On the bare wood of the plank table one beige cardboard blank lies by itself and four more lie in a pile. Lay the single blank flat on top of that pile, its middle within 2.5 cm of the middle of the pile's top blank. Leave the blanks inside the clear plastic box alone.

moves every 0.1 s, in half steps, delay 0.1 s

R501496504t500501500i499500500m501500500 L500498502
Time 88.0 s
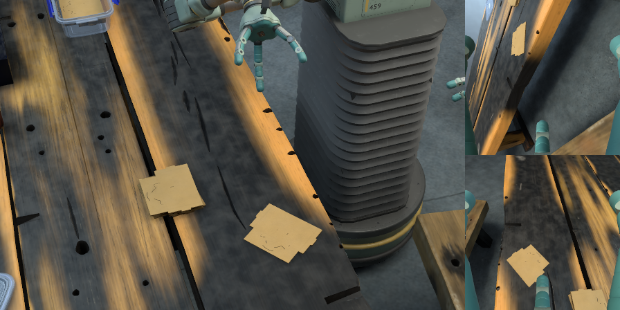C544 R514760595513538408407537502142t500418647i571541647m429541647e463781683 L638814625414549487511544589142t500582647i571459647m429459647e720760692

R500496500502500500500t500509500i492496500m508496500
R497496495506500499500t500512500i490494500m510494500
R491494486512498497500t500511500i491494500m509494500 L501496504
R484492473520496496500t500508499i491495499m509495499
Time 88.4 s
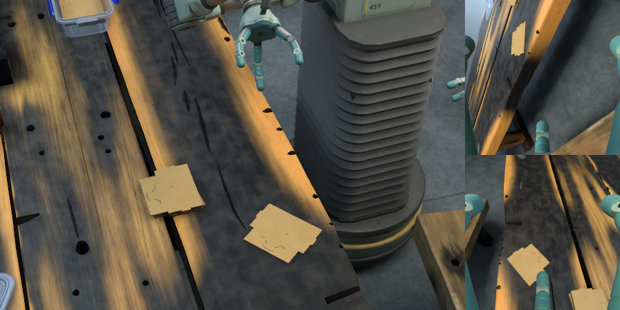C544 R513760594513540409407538503127t500428647i562536647m438536647e463779683 L638815625414549487511543589142t500582647i571459647m429459647e720760692

R487492462525488492500t500506500i491495500m509495500
R498494455526480490500t500505500i491495500m509495500
R517498457519470485500t500506500i490494500m510494500
R533502464508464482500t500507500i490494500m510494500
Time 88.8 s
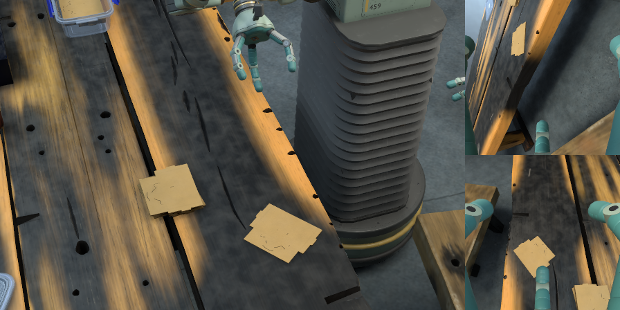C544 R512760587523552418409542501106t500436647i551530647m449530647e463768683 L638814626414549487511544589142t500582647i571459647m429459647e720760692

R543506472497462478500t500508500i490494500m510494500
R546510477490464474500t500508500i490494500m510494500
R541514481485470469500t500508500i490494500m510494500
R531518483482476463500t500508500i496497500m504497500
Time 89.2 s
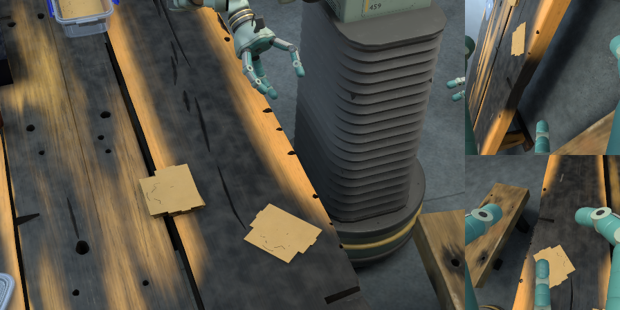C544 R520762581548547425418553481080t500446647i539523647m461523647e464765682 L638814625414549487511544589142t500582647i571459647m429459647e720760692

R517522484481486461500t500508500i495497500m505497500
R505526485483494459500t500511500
R492530483486502456500t500503500i494497499m506497499
R484534481490508455500t500512497i482490494m518490494
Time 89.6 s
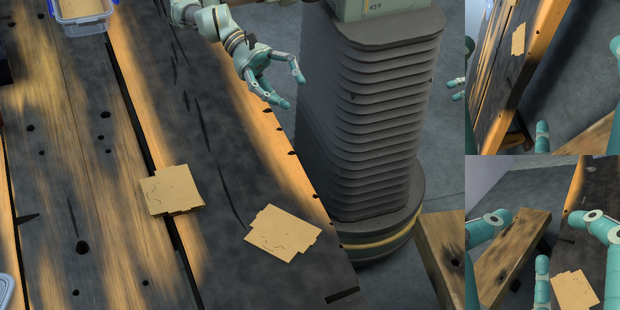C544 R523766577562525426434568468064t500457647i534519647m466519647e463775682 L638814626414549487511544589142t500582647i571459647m429459647e720760692

R479542480494512456500t500503499i497499499m503499499
R477546479499514457500t500511498i492495498m508495498
R479552478505516456500t500499502i509505503m491505503
R480556476509516457500t500498501
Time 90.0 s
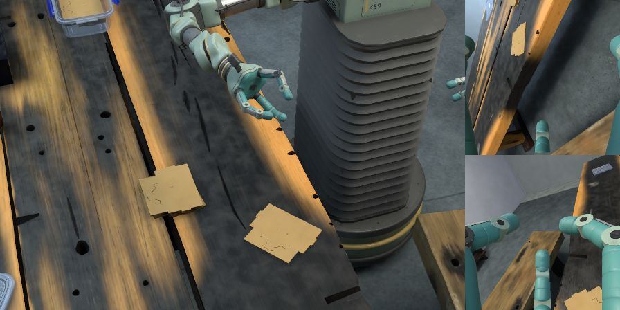C544 R519773573561505421453583469044t500466645i524514644m476514644e463787684 L638814626414549487511544589142t500582647i571459647m429459647e721760692

R486560474513516458500
R492562473516514460500
R502564471518512459500
R512566469520510461500
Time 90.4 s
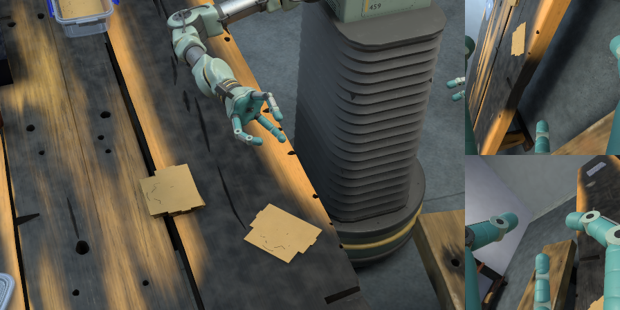C544 R516784567553497415474594480059t500462646i532518647m468518647e464796684 L638814626414549487511544589142t500582647i571459647m429459647e721760692

R519566467522510462500
R527566465524508462500
R533564464529506463500
R539562463531504464500
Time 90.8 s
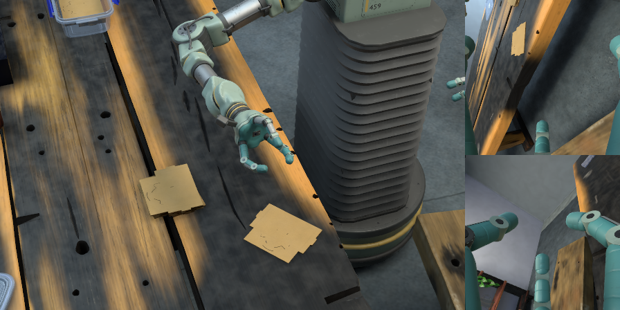C544 R519797560547496412498600494059t500462646i532519647m468519647e468802680 L638814625414549487511544589142t500582647i571459647m429459647e721760692

R539556463532504468500
R533552462532506470500
R515544464533512472500
R491536467534518476500
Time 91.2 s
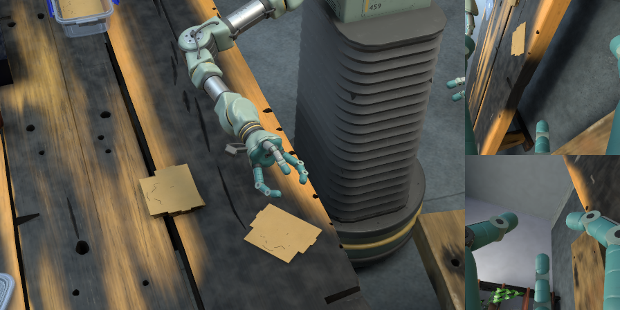C544 R525808552545503411519597513059t500462646i532519647m468519647e472801671 L638814625414549487511543589142t500582647i571459647m429459647e721760692

R466530475533526482500e506438470
R449530485530532489500
R445536494530536495500
R451542499531538499500
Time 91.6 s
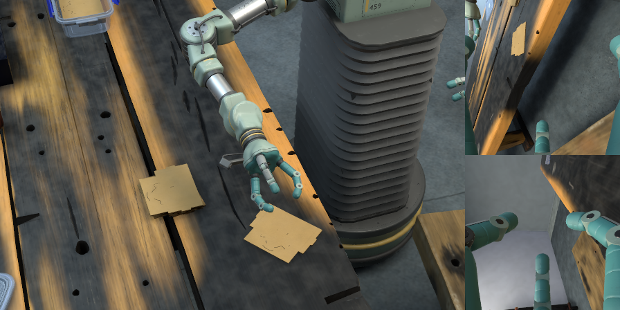C544 R519814547531516406533591526059t500462646i532519647m468519647e473791666 L638814626414549487511544589142t500582647i571459647m429459647e721760692

R462548502531536503500
R472554504534532507500
R483556508537528510500
R490554510539526512500
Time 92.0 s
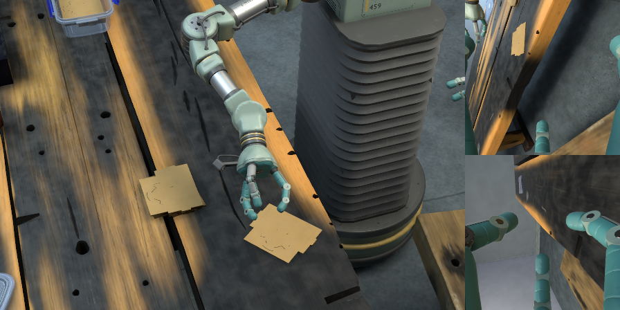C544 R511823547510534407538585536059t500462646i532519647m468519647e473785664 L638814626414549487511544589142t500582647i571459647m429459647e721760692

R497550515541524511500
R500546516541522511500
R502540518541520511500
R502536520541520511500
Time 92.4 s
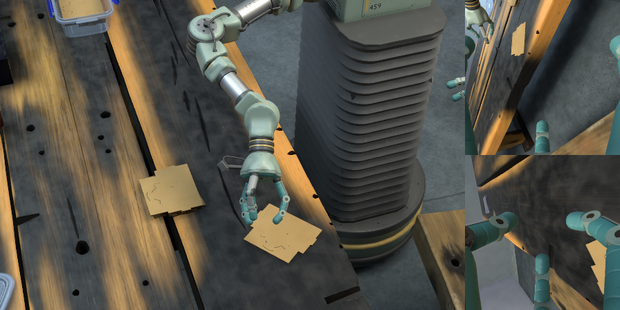C544 R509833549494557418539577550059t500462646i532519647m468519647e477783658 L638814626414549487511543589142t500582647i571459647m429459647e721760692

R504526520541520511500
R504518520539522512500
R503510516537526510500
R501508514535528511500
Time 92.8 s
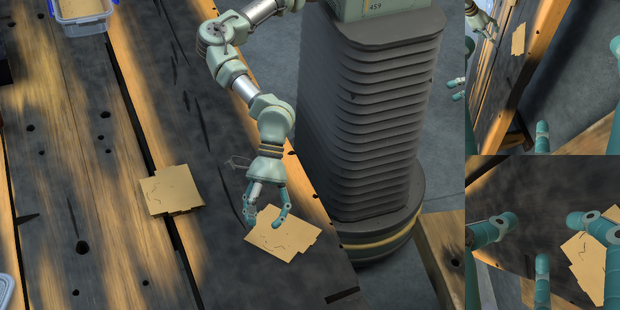C544 R509839553481574436542565563059t500462646i532519647m468519647e484781651 L638814625414549487511544589142t500582647i571459647m429459647e721760692

R500520502531524510500
R499540488522518507500
R497556478513512503500
R496558474507506503500
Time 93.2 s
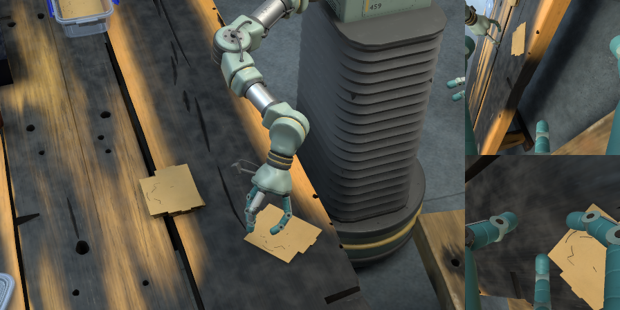C544 R509845552469583453548556568059t500462646i532519647m468519647e494781643 L639814626414549487511544589142t500582647i571459647m429459647e721760692

R497554476
R499548478
R500540482
R501532485
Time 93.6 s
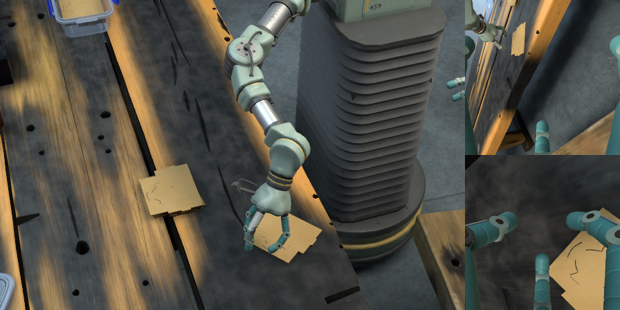C544 R508855548468584456549554568059t500462646i532519647m468519647e501786638 L638814625414549487511544589142t500582647i571459647m429459647e721760692

R500518490
R499508496
hold
hold
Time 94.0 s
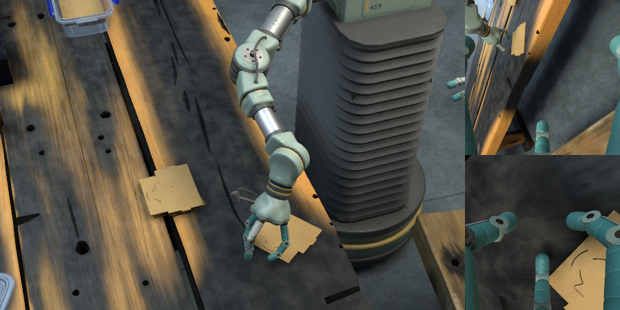C544 R508859546468584456549555568059t500462646i532519647m468519647e505789637 L638814625414549487511544589142t500582647i571459647m429459647e721760692

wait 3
R503492505
hold
R501492506
hold
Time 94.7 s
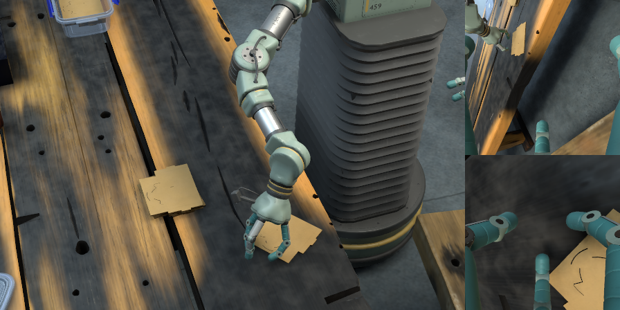C544 R508859546468584455549555568059t500462646i532519647m468519647e505789637 L638814625414549487511544589142t500582647i571459647m429459647e721760692

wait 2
R503498503
R505504503
R507510503
hold
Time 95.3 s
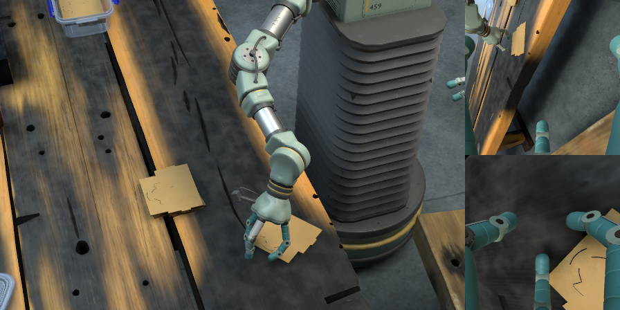C544 R509859546468584456549555568059t500462646i532519647m468519647e504789637 L638814626414549487511544589142t500582647i571459647m429459647e721760692

R505502503
R506496507
R509496512
R511496520
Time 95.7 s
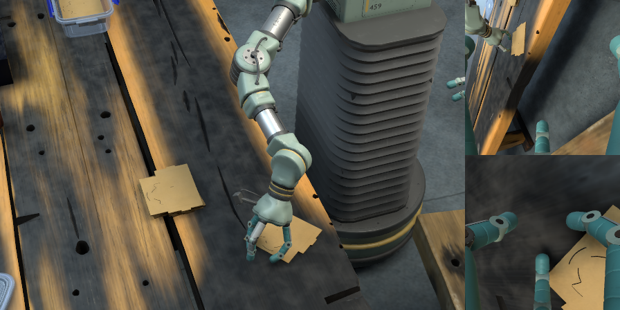C544 R510861546468584456549555568059t500462646i532519647m468519647e505790636 L638814625414549487511544589142t500582647i571459647m429459647e721760692

R517498529
R525498538
R531498546
R534496554
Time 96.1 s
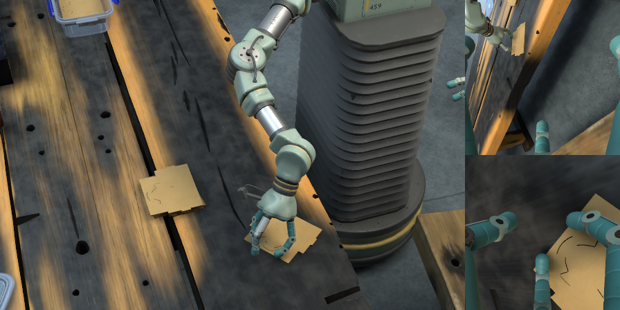C544 R513861551468584455549555568059t500462646i532519647m468519647e502789638 L638814626414549487511544589142t500582647i571459647m429459647e721760692

R537498557
R540498561
R540498559
R537498555
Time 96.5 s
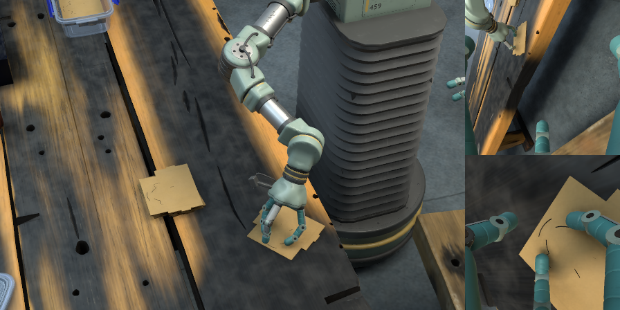C544 R520861561468583455549555568059t500462646i533518647m468518647e498789640 L638814626414549487511544589142t500582647i571459647m429459647e721760692

R531500548i501502500m499502500
R527500539 L500498502
R519500531
R515498521
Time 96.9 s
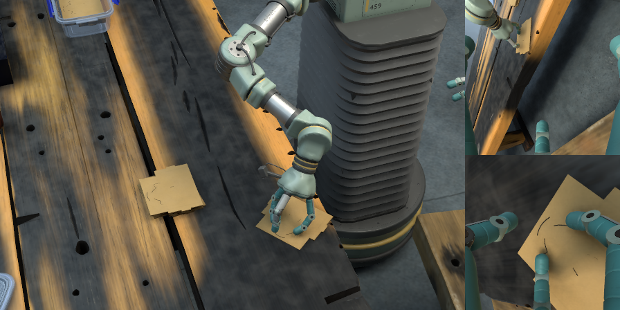C544 R525861568468583455549555568059t500462646i533518646m467518646e496788642 L639814626414549487511544589142t500582647i571459647m429459647e721760692

R509500514
Ri501503500m499503500
hold
R501500504
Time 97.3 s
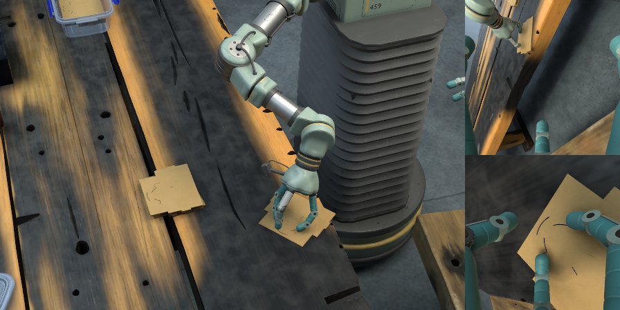C544 R527861571468584455549555568059t500462646i533518646m467518646e496788642 L639814625414549487511544589142t500582647i571459647m429459647e721760692

hold
Ri501503501m499503501
Ri501504501m499504501
R500494502
R500490502
R498480498
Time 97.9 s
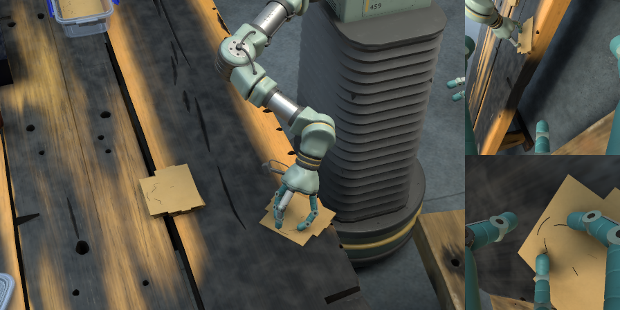C544 R527861571468584455549555568060t500462646i533520647m467519647e496788642 L639814626414549487511544589142t500582647i571459647m429459647e720760692

R492466492
R485464477i500499500m500499500
R472474459i499498500m500498500
R466488448500502500500
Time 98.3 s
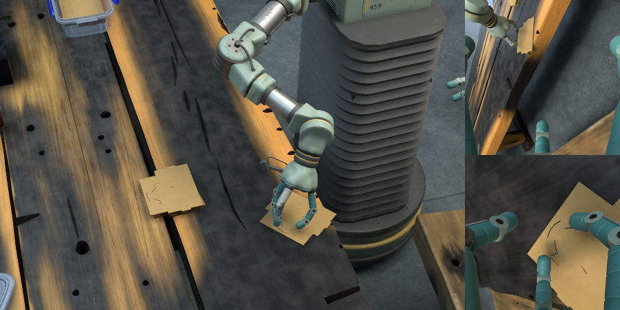C544 R525856568468584455549555568062t500462646i534521647m467521647e495786642 L638814625414549487511544589142t500582647i571459647m429459647e720760692

R466500448
R475508462
R487512480
R497510495
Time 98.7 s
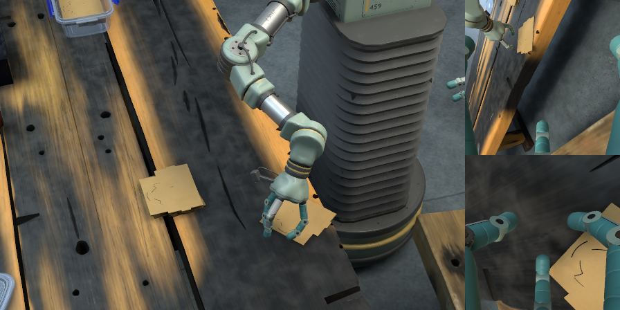C544 R519857560468584456549554568061t500462646i533520647m467520647e498787641 L638814625414549487511543589142t500582647i571459647m429459647e721760692

hold
hold
hold
R501498504
R501504504
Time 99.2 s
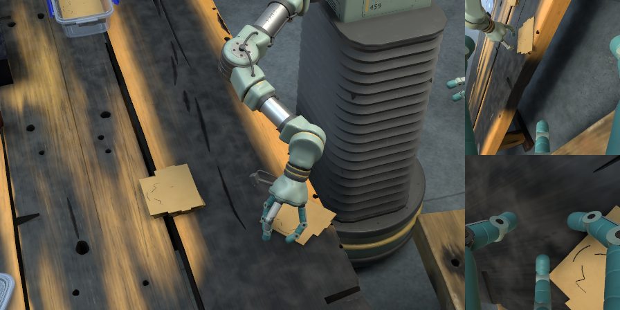C544 R519858559468584456549555568061t500462646i533520647m467520647e498788640 L638814625414549487511544589142t500582647i571459647m429459647e721760692

R501510506
R501510504
R503506503
R503498505
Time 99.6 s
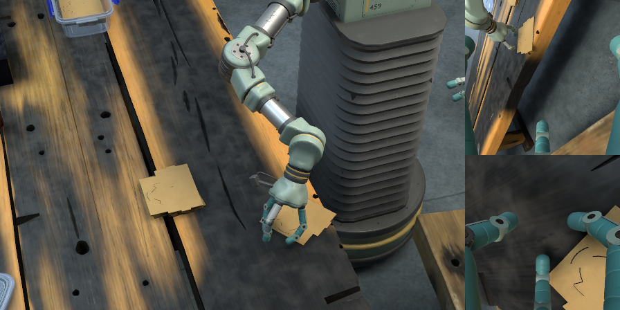C544 R519860559468584456549555568061t500462646i533520647m467520647e498789640 L638814625414549487511544589142t500582647i571459647m429459647e721760692

R504496507
R507496511
R509498514
R513500520
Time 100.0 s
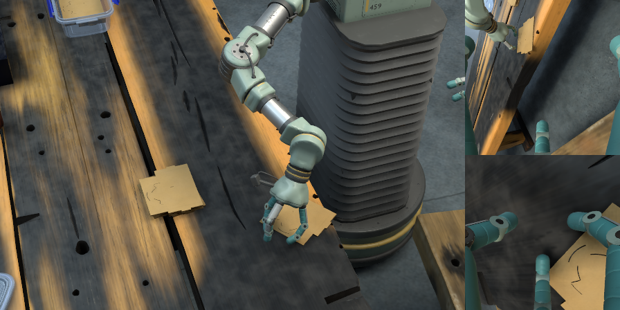C544 R520860560468584456549555568061t500462646i533520647m467520647e498789640 L638814625414549487511544589142t500582647i571459647m429459647e721760692

R516498525
R519498531
R521498532
R521498532
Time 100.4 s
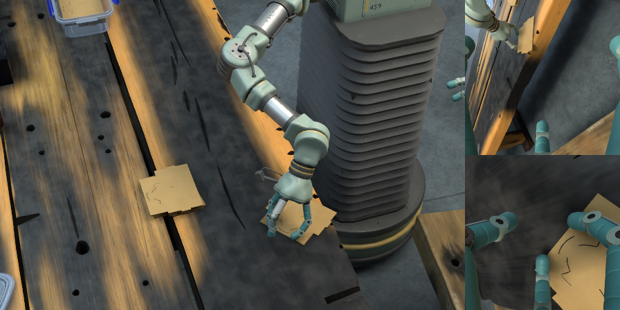C544 R523861564468584456549555568061t500462646i533520647m467520647e497789641 L638814625414549487511544589142t500582647i571459647m429459647e721760692

R519500529
R516500525
R513500520i500499499m501499499
R510500516
